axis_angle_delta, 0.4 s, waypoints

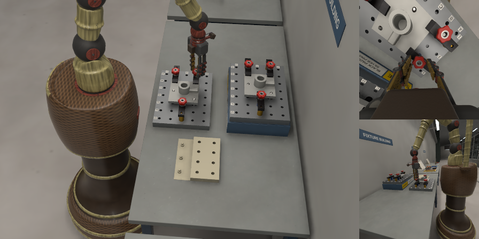R 456 222 112, 0 0 -100, -66 75 0, 47. Base. Camera 494 -1280 1427, -5 67 -74, 100 8 0

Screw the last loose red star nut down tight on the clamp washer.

position: 0.0 0.0 0.0; rotation: 0.00 0.00 1.00 27.0
base: 0.0 0.0 0.0
